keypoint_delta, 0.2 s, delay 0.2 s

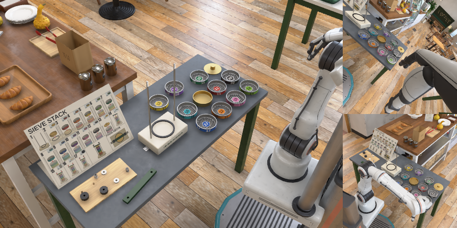R 717 974 1285, 0 100 0, -83 0 56, 136, tips 21 -14 176, 34 144 179, 9 147 178, -14 56 94, -30 55 85. Base. Camera 1303, 0 72 70, 100 0 0

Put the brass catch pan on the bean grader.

R418512515480500494533500519t500508501i500496500m500492500r500501500l500500500
